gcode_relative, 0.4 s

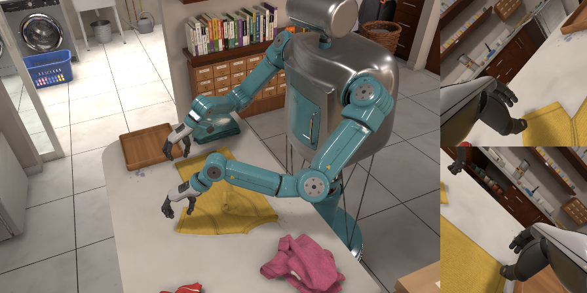R 600 -140 65, 12 0 -99, 99 0 12, 39, tips 15 20 125, 21 74 125, 4 74 125. L 670 144 66, 12 -2 -99, -97 21 -12, 39, tips 15 -20 124, 21 -74 125, 4 -74 125. Base. Camera 758 908 899, -24 -76 -61, -93 35 -7

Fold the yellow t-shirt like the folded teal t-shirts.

T1 G91 G1 X-1.5 Y-4.5 Z-15.3 A-0.2 B4.6 C0.0 S40.0
T2 G91 G1 X-1.5 Y-4.4 Z-15.6 A1.1 B4.7 C-12.7 S38.9
